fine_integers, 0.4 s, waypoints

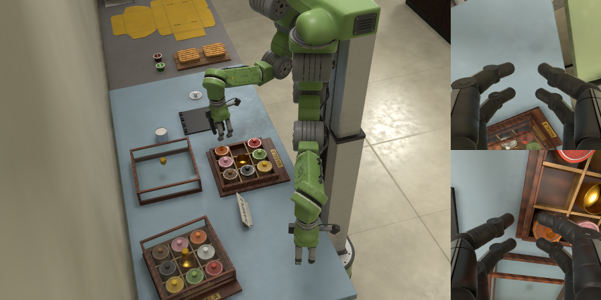R 318 -81 104, -1 2 -100, -21 98 2, 27, tips 19 -21 146, 18 22 147, -18 21 147, -18 -21 146. L 219 559 157, 0 0 -100, 35 94 0, 28, tips 19 22 147, 18 -22 147, -18 -21 147, -18 21 147. Base. Camera 562 1323 1408, -13 -70 -70, -97 24 -7
31826,-8118,10355,3311,-31110,-283,2711,1879,-2143,14632,1842,2168,14667,-1842,2108,14664,-1842,-2115,14645,21918,55896,15734,5500,30879,-49,2754,1882,2174,14680,1842,-2180,14698,-1842,-2147,14664,-1842,2120,14660,0,0,0

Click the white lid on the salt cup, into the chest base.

43070,-18134,10480,3321,-31232,-34,2762,1883,-2138,14630,1842,2197,14675,-1842,2097,14631,-1842,-2104,14638,21995,55896,15710,5501,30885,-48,2746,1881,2176,14685,1842,-2170,14702,-1842,-2175,14672,-1842,2151,14668,-10,9,2
